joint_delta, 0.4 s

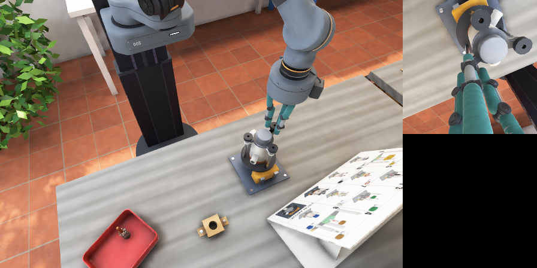R joints -27 0 44 89 -15 56 -5, 575 255 1019, 0 -1 -100, 28 -96 0, 23. Torso joints 884. Base. Camera 894 -88 1581, -55 20 -81, 39 92 -4

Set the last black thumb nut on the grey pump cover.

R475534501500500498708515 B500500500
